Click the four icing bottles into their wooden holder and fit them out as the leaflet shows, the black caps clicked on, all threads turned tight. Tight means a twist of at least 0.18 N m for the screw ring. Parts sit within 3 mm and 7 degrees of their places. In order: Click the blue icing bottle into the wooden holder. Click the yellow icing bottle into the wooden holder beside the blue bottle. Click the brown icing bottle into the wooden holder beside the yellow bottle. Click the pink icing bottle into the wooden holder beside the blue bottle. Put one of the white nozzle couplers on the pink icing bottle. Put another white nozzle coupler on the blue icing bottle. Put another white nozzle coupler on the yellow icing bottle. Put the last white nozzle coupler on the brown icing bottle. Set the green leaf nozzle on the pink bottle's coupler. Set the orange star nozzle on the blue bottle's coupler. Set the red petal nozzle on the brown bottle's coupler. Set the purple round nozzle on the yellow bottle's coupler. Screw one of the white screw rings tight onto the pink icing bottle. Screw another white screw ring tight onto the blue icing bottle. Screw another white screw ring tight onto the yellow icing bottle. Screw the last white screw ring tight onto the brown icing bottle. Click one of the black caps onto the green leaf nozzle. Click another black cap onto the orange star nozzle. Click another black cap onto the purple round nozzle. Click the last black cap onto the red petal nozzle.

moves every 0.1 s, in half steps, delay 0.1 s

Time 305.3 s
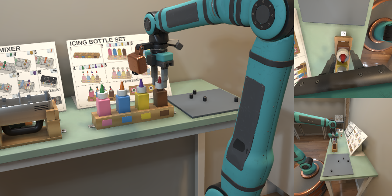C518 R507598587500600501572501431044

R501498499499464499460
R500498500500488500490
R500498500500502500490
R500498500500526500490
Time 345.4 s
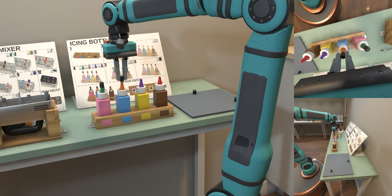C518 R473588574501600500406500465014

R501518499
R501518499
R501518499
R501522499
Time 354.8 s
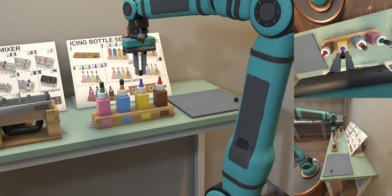C518 R490584580500600500406500465015

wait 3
R503498500
hold
hold
R501508499
R501518499
R501524499
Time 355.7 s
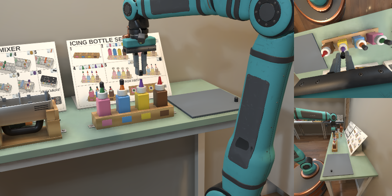C518 R490585580500600500406500465015

R503524500
R503522500
R501520499
R501518499
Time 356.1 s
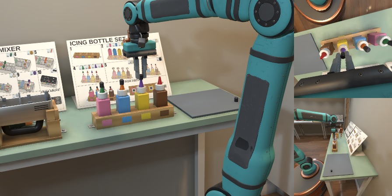C518 R490589580500600500406500465015

R501516499
R501516499
R501520499
R501520499
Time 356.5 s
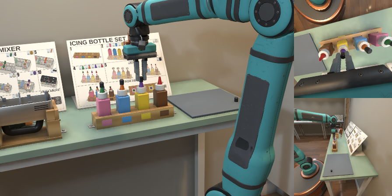C518 R490590580500600500406500465015

hold
hold
hold
R501506499
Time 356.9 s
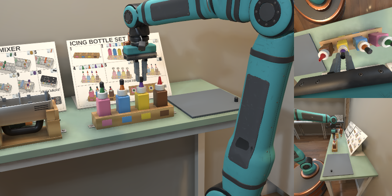C518 R490590580500600500406500465015

R501496499
R501494499
hold
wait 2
R501494499500500500510
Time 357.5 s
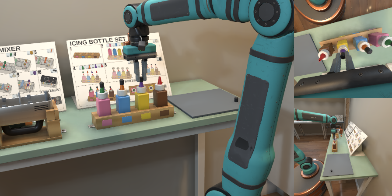C518 R490590580500600500406500465015

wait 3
R501498499
hold
hold
R501478499
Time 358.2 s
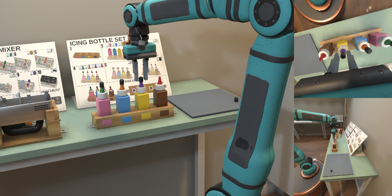C518 R490590580500600500406500465025

R507462501
R534452510
R569460520
R613478534
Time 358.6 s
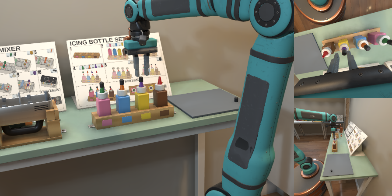C518 R493585581500600500406500465025

R646496545
R666514553
R675524556
R678532556
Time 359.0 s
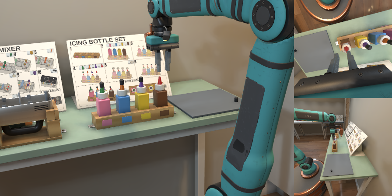C518 R514584588499600499406499465025

R678538556501500499503
R678544556
R678548556
R676550554
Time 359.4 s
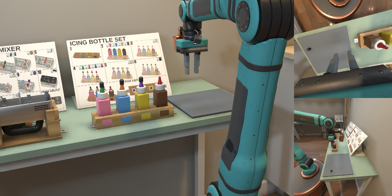C518 R542590597499600499406498465028

R675554553
R670560552
R663564550
R636564542
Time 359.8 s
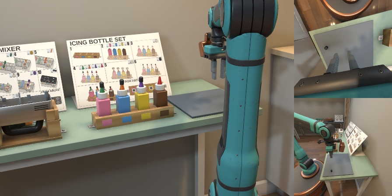C518 R572600607499600500406499465028

R604562531
R563554517
R531542507
R511532502
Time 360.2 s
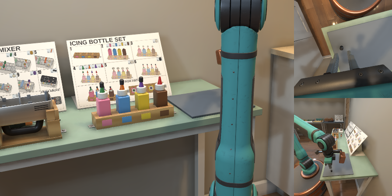C518 R585609611499600500406499466028

R503524500
R501518499
R500512497
R500506497
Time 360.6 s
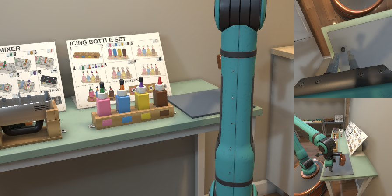C518 R586613611500600500406500465028

hold
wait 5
R498498496
hold
hold
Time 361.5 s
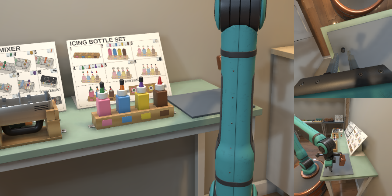C518 R586614611500600500406500465028

R500512497
R500526497
R500540497
R500544497
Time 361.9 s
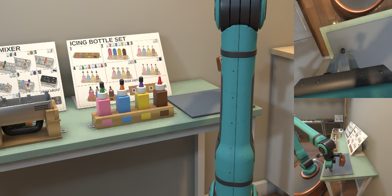C518 R586617611500600500406500465028

R499538499
R499530499
hold
R500508497
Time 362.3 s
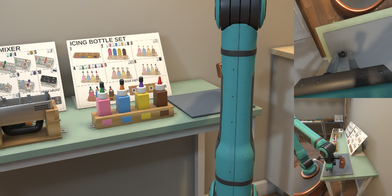C518 R586622611500600500406500465028

hold
R501498499501500499472
hold
hold
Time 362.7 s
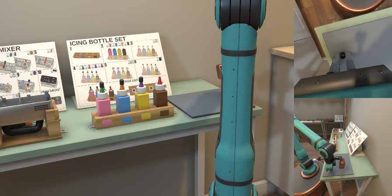C518 R586623611500600500406500465014

R500498497
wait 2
R493480496
R480460492
R447434481
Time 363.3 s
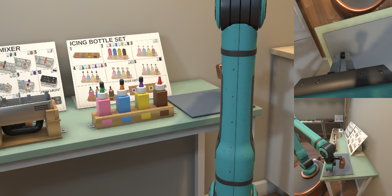C518 R585621611501600500406501465014

R414416469
R382406459
R362402454
R354402452
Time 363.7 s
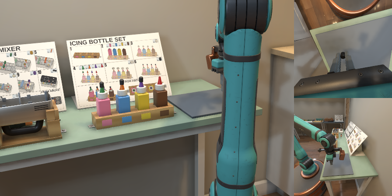C518 R569608606501600501406502465014

R348406449
R347408448
R344410448
R342414449
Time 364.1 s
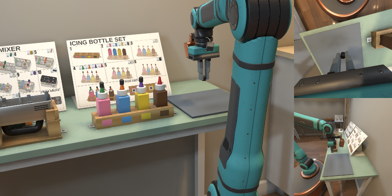C518 R548595599502600501406502465014

R342418449
R344426448
R351438449
R374458457
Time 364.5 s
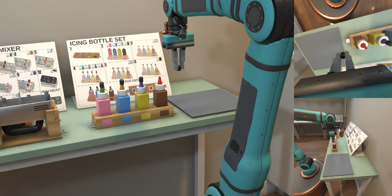C518 R523582592502600501406502465014

R404482468
R443504480
R471520490
R491524495
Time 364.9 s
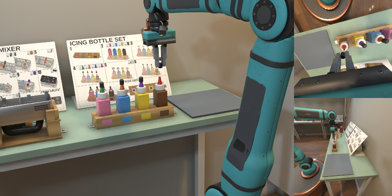C518 R508580587501600500406501465014

R499524499
R501516499
R501512499
R501506499
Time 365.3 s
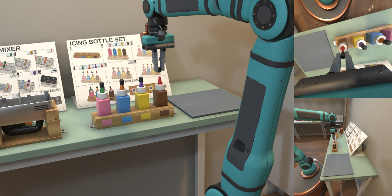C518 R507583587501600500406501465014

hold
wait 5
R503498500
hold
hold
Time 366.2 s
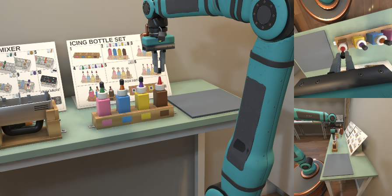C518 R507584587501600500406501465014

hold
R503508497
R503518497
R503524497
R501524499
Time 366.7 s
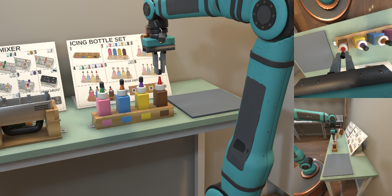C518 R508586587501600500406501465014

R501522499
R501520499
R501518499
R501516499
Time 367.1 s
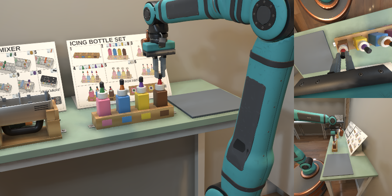C518 R508590587501600500406501465014

R501518499
R501522499
hold
hold
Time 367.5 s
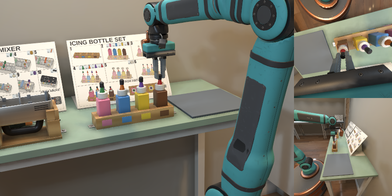C518 R508590587500600501406500465015

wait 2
R501506499
R501496499
R501494499
hold
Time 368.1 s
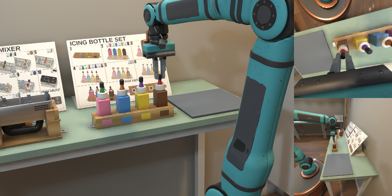C518 R508590587500600500406501465014

hold
hold
R501494499500500500510
hold
hold
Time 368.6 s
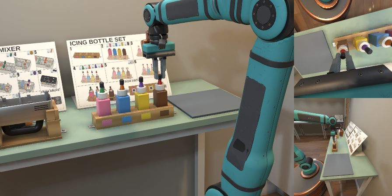C518 R508590587500600500406501465024

hold
R501498499
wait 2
R501478499
R503458494
R506428481
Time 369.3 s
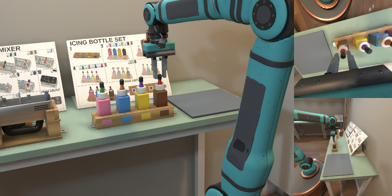C518 R508590587501600500406501465024

R514412464500500500540
R519402450500500500540
R523406443500500500540
R519426447500500500540
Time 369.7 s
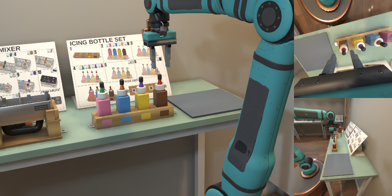C518 R510575582500600500406501465065

R515452460500500500537
R509476476
hold
hold
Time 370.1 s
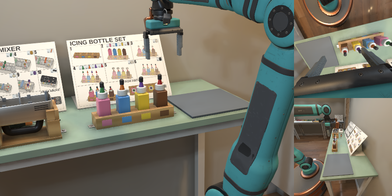C518 R512568576500600501406501465110

hold
hold
hold
hold
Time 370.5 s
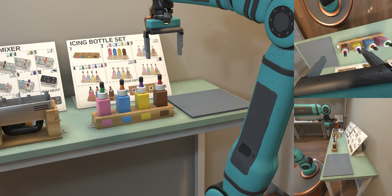C518 R512568575501600500406501465110

hold
hold
hold
hold
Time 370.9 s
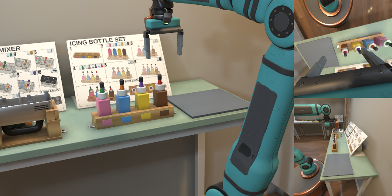C518 R512568575501600500406501465110

done
